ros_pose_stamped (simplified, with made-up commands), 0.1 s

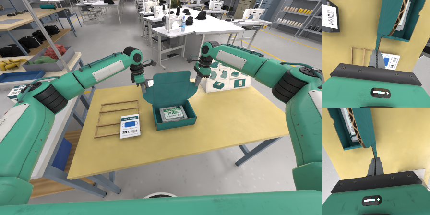R 744 -252 203, -3 13 -99, 99 16 -1, 2. L 693 76 201, 1 -14 -99, -99 -15 2, 2. Base. Camera 137 -4 636, 69 -3 -73, -4 -100 0
right_pose: {position: {x: 0.7442, y: -0.2525, z: 0.2027}, orientation: {x: -0.647, y: -0.760, z: -0.039, w: 0.055}}
right_gripper: {position: 0.0020}
left_pose: {position: {x: 0.6932, y: 0.0757, z: 0.2008}, orientation: {x: 0.757, y: -0.649, z: 0.048, w: 0.052}}
left_gripper: {position: 0.0020}
base: {forward: 0.0000, left: 0.0000, turn_left: 0.000}

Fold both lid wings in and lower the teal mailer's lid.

right_pose: {position: {x: 0.7420, y: -0.2529, z: 0.2024}, orientation: {x: -0.661, y: -0.747, z: -0.040, w: 0.055}}
right_gripper: {position: 0.0000}
left_pose: {position: {x: 0.6914, y: 0.0757, z: 0.2008}, orientation: {x: 0.770, y: -0.634, z: 0.049, w: 0.052}}
left_gripper: {position: 0.0000}
